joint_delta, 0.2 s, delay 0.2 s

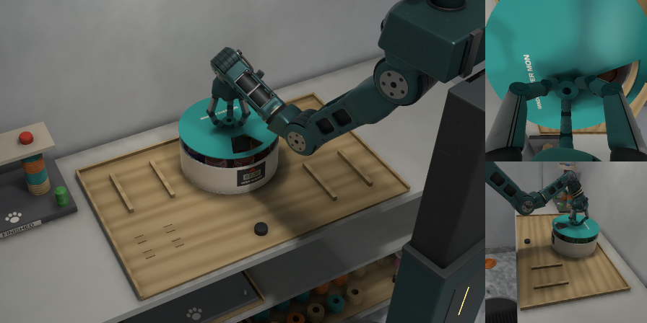R joints -11 33 83 -31 -90 -134, 592 40 164, 1 0 -100, -73 68 -1, 33, tips 0 -23 151, 21 12 152, -23 13 152. Torso joints 718. Base. Camera -566 960 1333, 57 -48 -67, -64 -77 0

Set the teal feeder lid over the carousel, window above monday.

R501490475498530522485t500525487i467487481m534484479 B500500500
